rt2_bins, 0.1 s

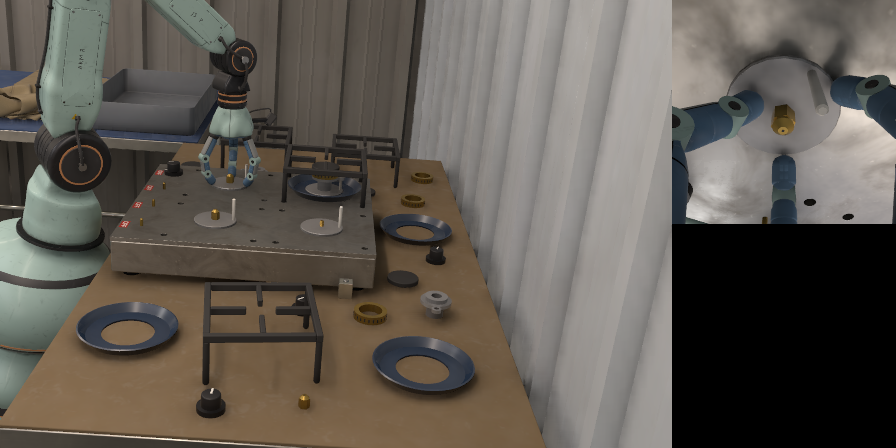R 242 156 101, 0 0 -100, 3 -100 0, 55, tips 0 -23 147, 36 20 148, -36 21 148. Base. Camera 450 -1466 659, 1 93 -37, 100 2 7

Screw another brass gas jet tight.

0 128 128 128 128 128 128 172 128 128 128 127 127 128 129 127 128 128 128 128
